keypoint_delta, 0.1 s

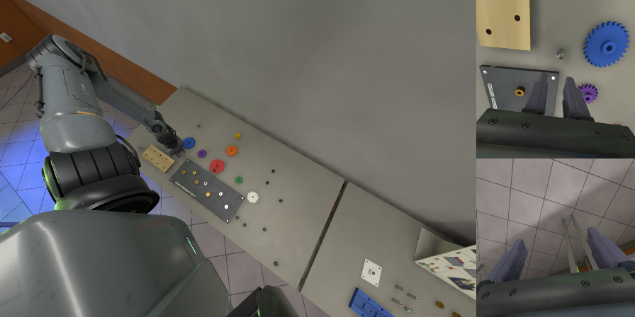R 145 833 -495, 0 100 0, -59 0 81, 94. L -332 838 360, 1 100 0, 63 0 78, 27. Base. Head 54 69. Camera 928, 0 93 36, 100 0 0

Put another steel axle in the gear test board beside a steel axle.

R500500500 L484513516500500500500500500 B500500500 E499500
